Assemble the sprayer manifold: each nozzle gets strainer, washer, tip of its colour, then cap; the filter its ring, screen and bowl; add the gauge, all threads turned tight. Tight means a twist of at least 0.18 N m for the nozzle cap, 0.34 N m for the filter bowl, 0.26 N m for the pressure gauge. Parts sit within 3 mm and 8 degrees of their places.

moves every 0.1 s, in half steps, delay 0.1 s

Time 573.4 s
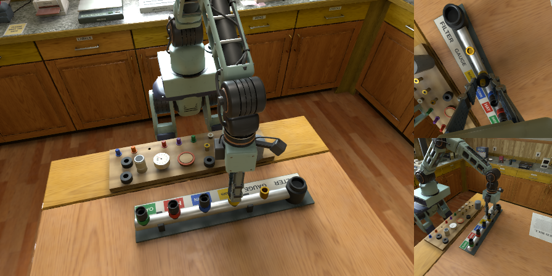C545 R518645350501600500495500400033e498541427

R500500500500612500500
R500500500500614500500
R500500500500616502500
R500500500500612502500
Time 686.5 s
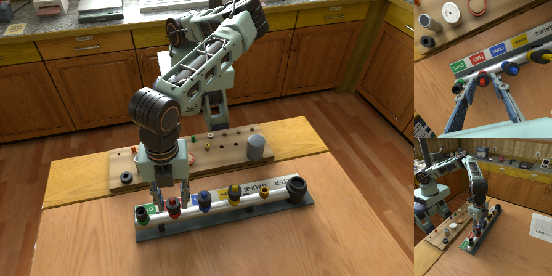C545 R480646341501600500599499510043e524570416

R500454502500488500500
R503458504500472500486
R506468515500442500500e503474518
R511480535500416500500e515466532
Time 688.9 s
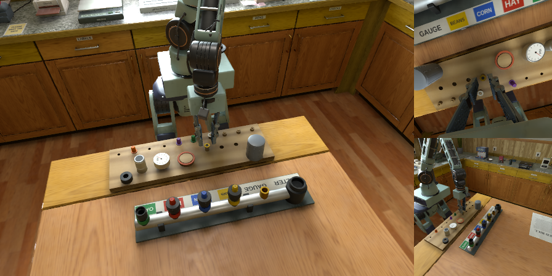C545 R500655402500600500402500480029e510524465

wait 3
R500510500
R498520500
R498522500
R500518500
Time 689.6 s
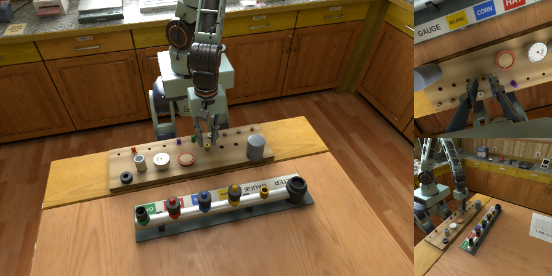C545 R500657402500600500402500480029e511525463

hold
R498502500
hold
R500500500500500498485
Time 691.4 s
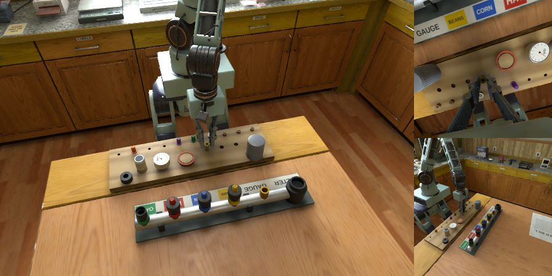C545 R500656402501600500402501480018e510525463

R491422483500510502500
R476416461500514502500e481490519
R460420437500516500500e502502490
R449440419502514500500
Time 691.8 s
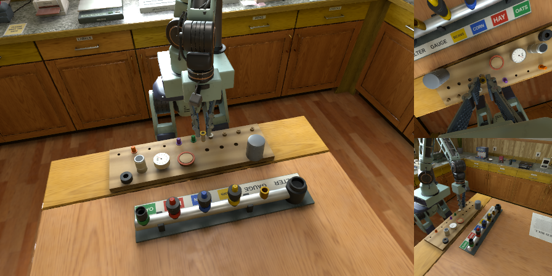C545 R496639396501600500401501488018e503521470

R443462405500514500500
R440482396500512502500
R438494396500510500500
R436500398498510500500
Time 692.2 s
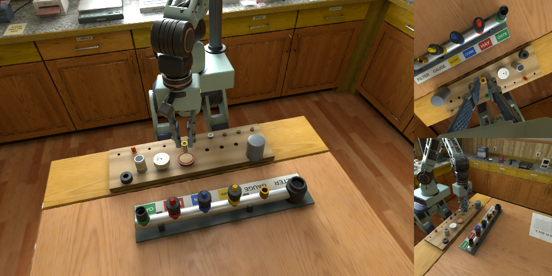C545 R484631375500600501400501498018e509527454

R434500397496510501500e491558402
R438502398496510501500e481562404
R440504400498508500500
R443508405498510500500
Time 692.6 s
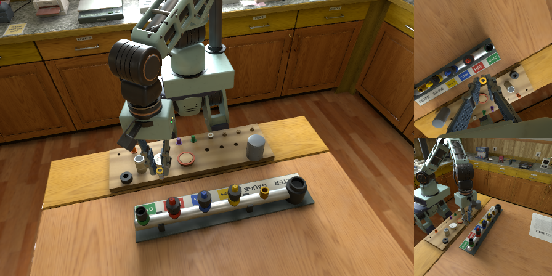C545 R470631352501600501400500505018e508540432

R451512420496510501500
R467514444496510501500
R481516468498510500500
R492510485498506500500
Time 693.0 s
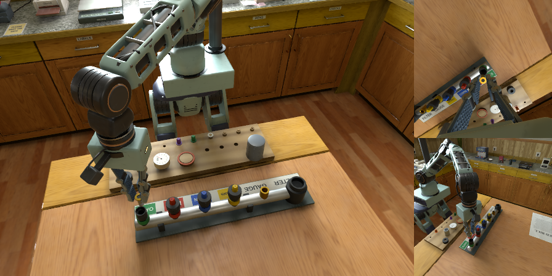C545 R461634337500600501401500513018e498553416

hold
hold
hold
hold
hold
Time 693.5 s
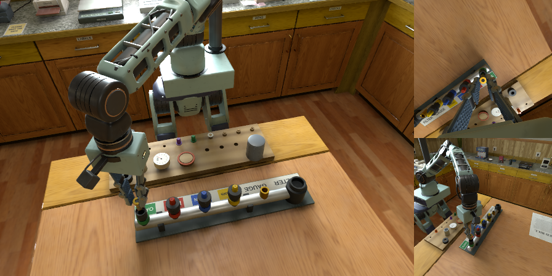C545 R460634336500600500401500514018e498555415

hold
R500512500
R500522500
R500528500
R500526500
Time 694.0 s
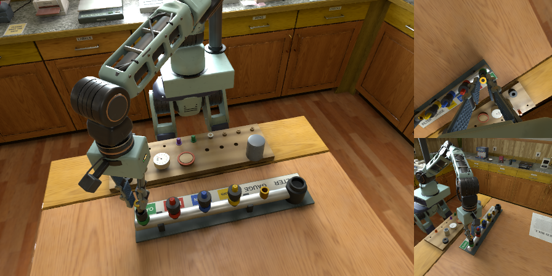C545 R460638336500600500401501514018e498555414

R500524500
R500518500
R500514500
R500514500
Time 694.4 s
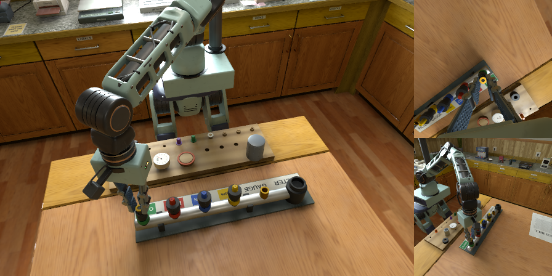C545 R460642336500600500401500514018e498557414

R500510500
hold
hold
R500500500500500500510
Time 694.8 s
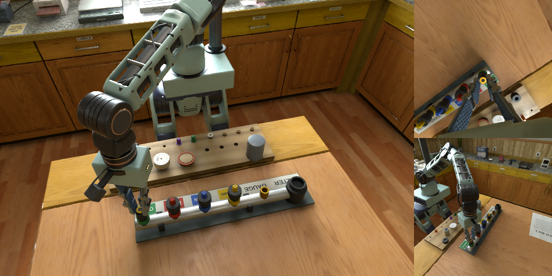C545 R461644336500600500401501514018e498557413

R500500500500500500509
hold
hold
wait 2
R502480502500498500500e505496503
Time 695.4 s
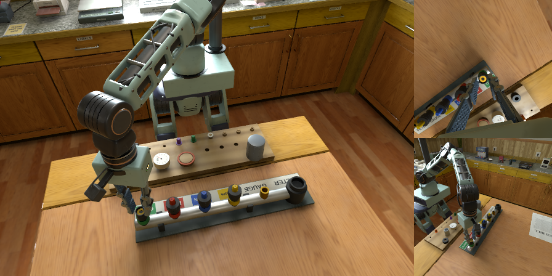C545 R461644336500600500401500514028e498557413

R505462509500496500503e508484513
R520454535500492500500e520460535
R534456566500488500500e533438560
R547470586500488500500e542430577
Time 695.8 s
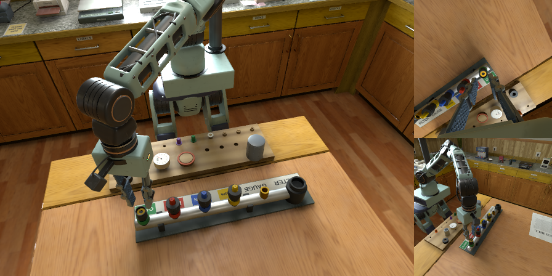C545 R462637340501600500401501511031e501552417

R556484601500488500500e542428589
R559496606502488500500
R556498605502488502500
R554500603502488502500
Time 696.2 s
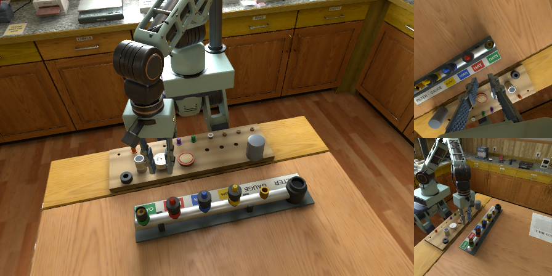C545 R474633361501600499400501502031e509537437

R557500607502488500500
R556500605502490500500
R556502603502490500500
R556510605504488499500
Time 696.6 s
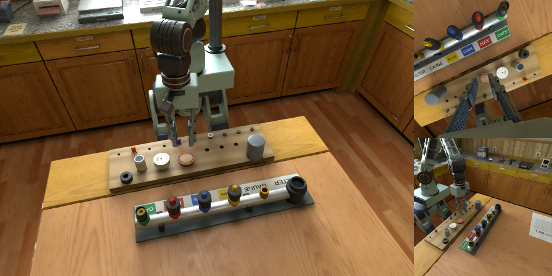C545 R486634384501600498400501493031e506524460

R554520605504486499500
R551540595502486500500
R547558584502486500500
R536572561502486500500
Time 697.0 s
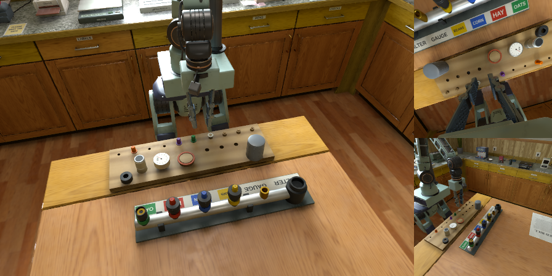C545 R497639407501600499402501483031e488517477

R520574535502488500500e583512485
R507560517500492500500e582516477
R501540506500494500500e549512478
R498520500
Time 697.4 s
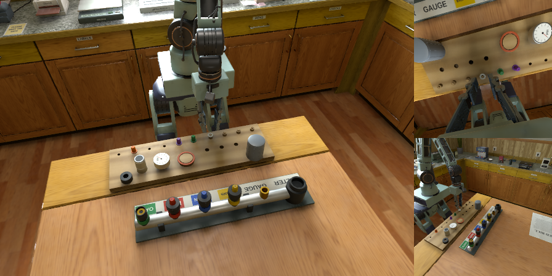C545 R503654416500600500403500474031e500519475

hold
R502498500
hold
hold
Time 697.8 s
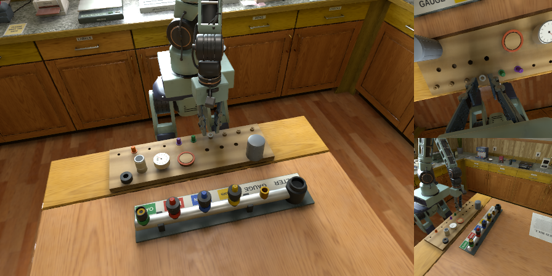C545 R503657416500600500404500473031e502520473

hold
hold
R500510500
R502518500
R502520500
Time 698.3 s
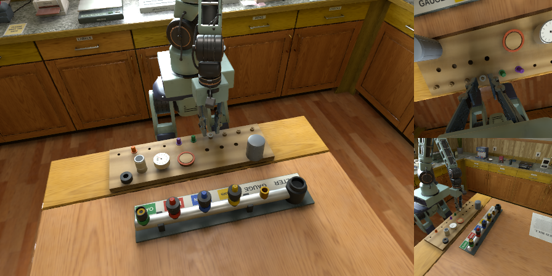C545 R503658416500600500404500473031e503521473

R500516502
R498510502
hold
hold
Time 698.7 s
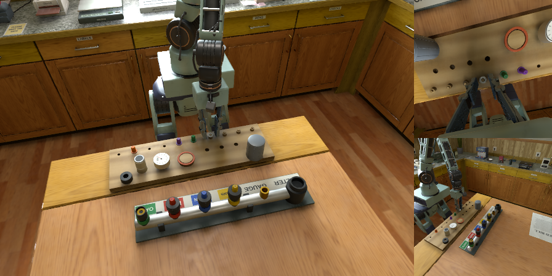C545 R503661416500600500404500473031e506522470

R500498500500500500484
hold
hold
hold
hold
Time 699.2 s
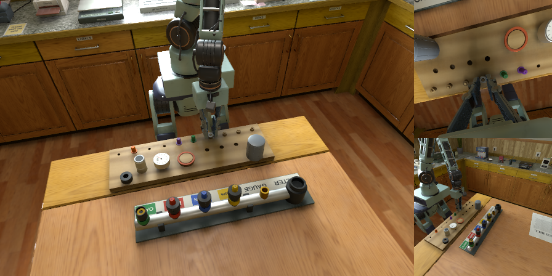C545 R503661416500600500404500473019e506522470

hold
R502482498500500500495
R499460496500502500500
R494438489500508500500
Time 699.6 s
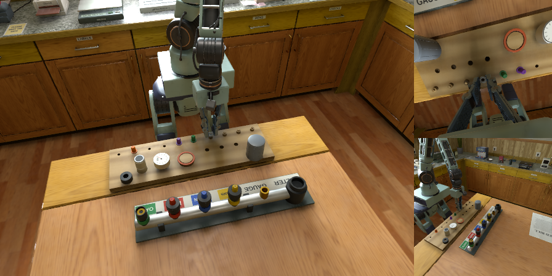C545 R503658416500600500404500473018e505521471

R486422474500512500500
R470424448502516500500
R456438424502518500500
R451456406500516502500
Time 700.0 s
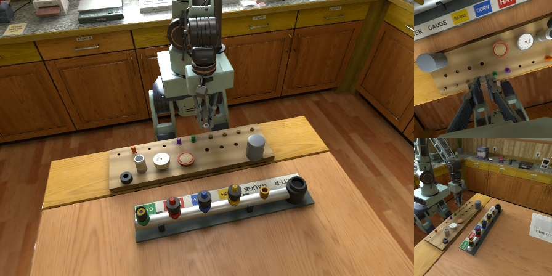C545 R498642408501600500402501483018e492518477

R446476401498512502500e586532428
R444490397498512500500
R444498395498512500500
R444500395498512500500
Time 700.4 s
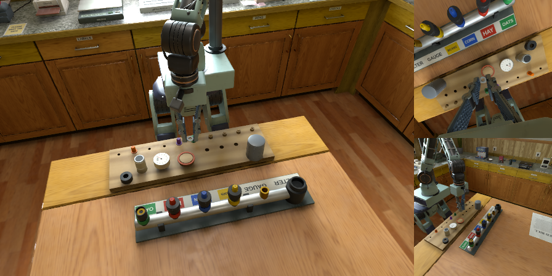C545 R487637386501600501400501493018e508524462

R446502397498512500500
R446502399498512500500
R444500397498510500500e488560405
R444502395498510500500e478564408
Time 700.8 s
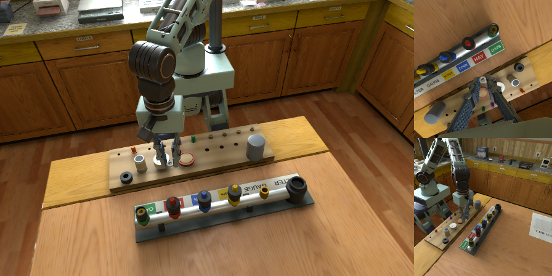C545 R475637363501600501400501501018e510535440

R444504399498510500500e465564414
R450508409496510499500e460560425
R460512425496510499500
R474514447496510501500
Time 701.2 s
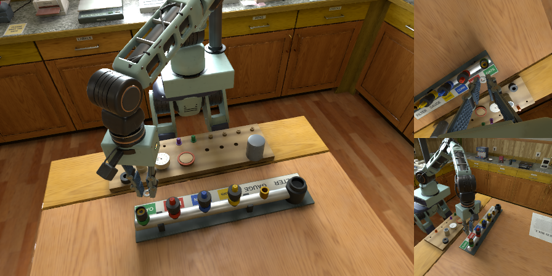C545 R463638342501600501400501509018e503550420

R485514470498510500500
R494508487
hold
hold
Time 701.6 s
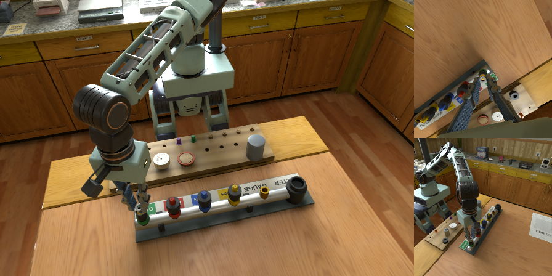C545 R460641336501600500401501514018e499557413

hold
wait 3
R500508500
R500518500
R500518500
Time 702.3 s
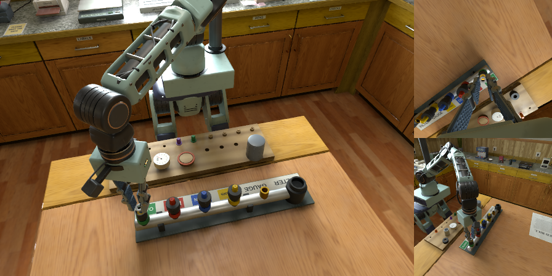C545 R461641336501600500401501514018e499557413

R500512500
hold
hold
hold
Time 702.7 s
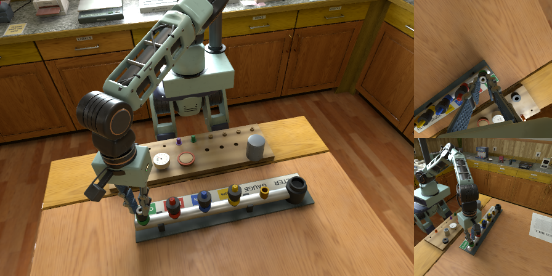C545 R461644336501600500401501514018e499558413

R500500500500500502510
hold
hold
hold
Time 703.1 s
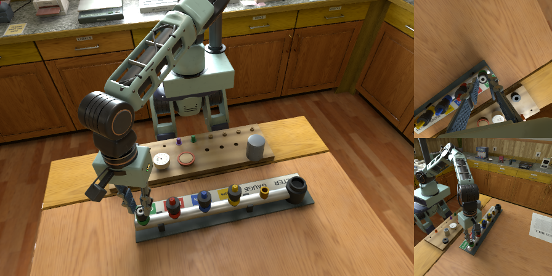C545 R461644336500600500401500514029e499558413

hold
hold
R503486508500498500500
R507472519500496500500
R517472548500494498500
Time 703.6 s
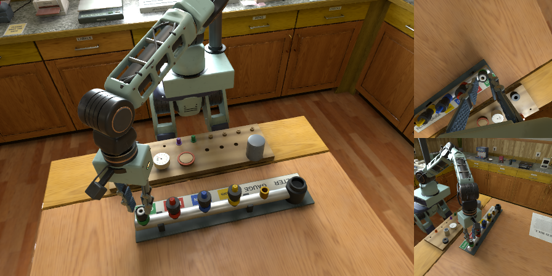C545 R461642337500600500401500513029e500557414

R528482575500494500500
R537490596500494500500e544434574
R543494607500494500500e539434585
R541496607502494500500e527440587
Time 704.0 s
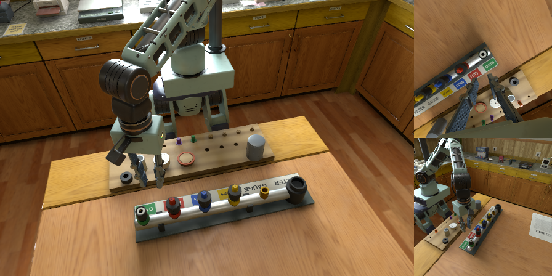C545 R468639355501600499400501508029e506544426

R541498607502494500500
R541498609502494502500
R539500609502494502500
R541504607504494499500
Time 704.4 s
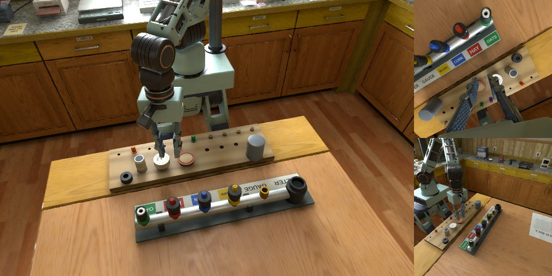C545 R476639379501600499400501504029e510531448

R538508605504492499500e470458594
R538518603502492502500
R537532600502492500500
R530548578502492500500
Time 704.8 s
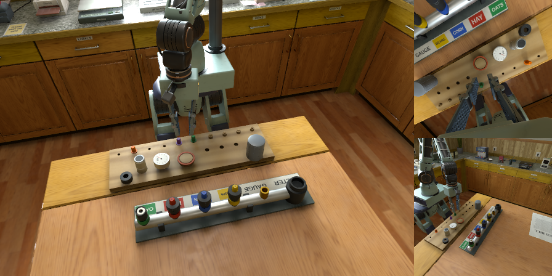C545 R485642402500600499400500498029e502521469

R520556554502492500500
R512548528502494500500
R504536514502496500500
R501518504
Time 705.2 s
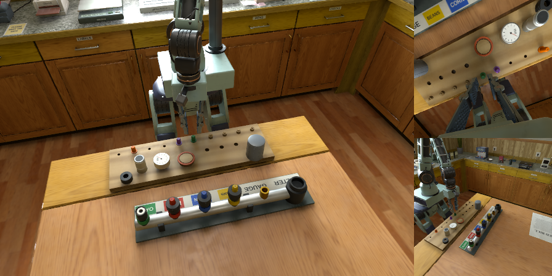C545 R489653413501600500400501493029e499519473

hold
hold
hold
hold
hold
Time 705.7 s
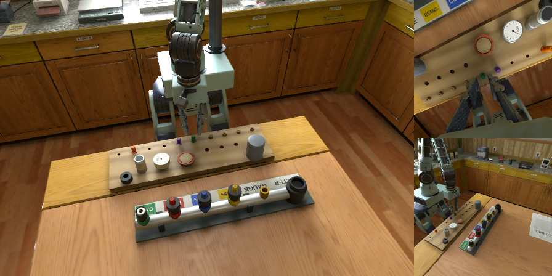C545 R489655413501600500400501492029e501520471

hold
R500510500
R500520498
R500524498
R500522500
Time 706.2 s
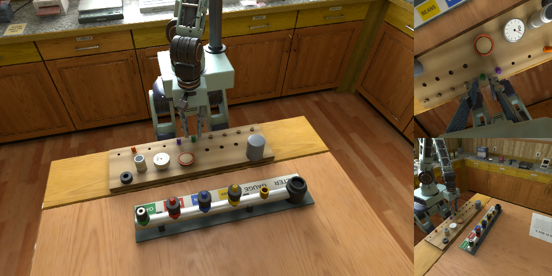C545 R489657413501600500400501492029e503521469

R500520502
R500516500
hold
R500502500
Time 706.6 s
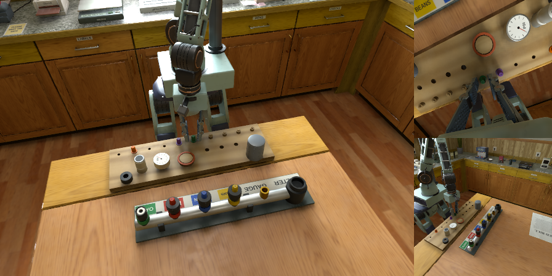C545 R489661413501600500400501492029e506523464

hold
R500500500500500500481
hold
hold
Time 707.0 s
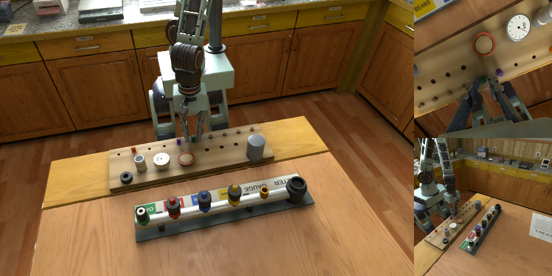C545 R489661413501600500400501492023e506523464

hold
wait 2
R500500500500500500496
R500500500500500500504
hold
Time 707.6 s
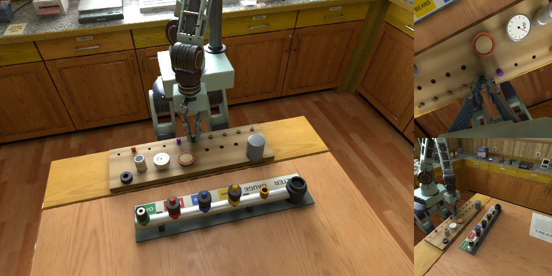C545 R489661413501600500400501492013e506523464

hold
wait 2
R500480500
R500456498e476484542
R496428488500504500500e458480555
